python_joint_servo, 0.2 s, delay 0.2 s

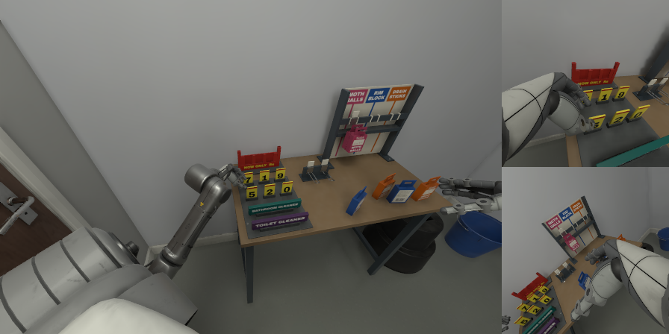R joints 34 37 -1 98 -110 69 -127, 662 -151 306, 2 86 -50, 99 -9 -10, 104, tips 9 -10 133, 25 112 135, 7 113 135, -11 113 131. L joints 0 21 10 127 16 -75 66, 564 406 115, 48 -45 -75, -68 -73 0, 29, tips 15 -28 134, 25 -73 135, 6 -74 135, -11 -74 131. Torso joints 725. Base. Head 36 39. Camera 124 50 649, 63 46 -63, 59 -81 0
right.servo_j([0.599, 0.653, -0.025, 1.709, -1.913, 1.211, -2.217])
right.gripper.move(0.104)
right.move_thumb(0.009, -0.010, 0.133)
right.move_index(0.025, 0.112, 0.135)
right.move_middle(0.007, 0.113, 0.135)
right.move_ring(-0.011, 0.113, 0.131)
left.servo_j([0.000, 0.367, 0.167, 2.220, 0.285, -1.318, 1.145])
left.gripper.move(0.029)
left.move_thumb(0.015, -0.028, 0.134)
left.move_index(0.025, -0.073, 0.135)
left.move_middle(0.006, -0.074, 0.135)
left.move_ring(-0.011, -0.074, 0.131)
torso.move(0.725)
base.move(0.000, 0.000, 0.000)
head.move(0.625, 0.673)

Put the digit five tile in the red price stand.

left.servo_j([0.005, 0.343, 0.144, 2.181, 0.254, -1.281, 1.138])
left.gripper.move(0.020)
left.move_thumb(0.016, -0.033, 0.134)
left.move_index(0.025, -0.069, 0.135)
left.move_middle(0.006, -0.069, 0.135)
left.move_ring(-0.011, -0.069, 0.131)
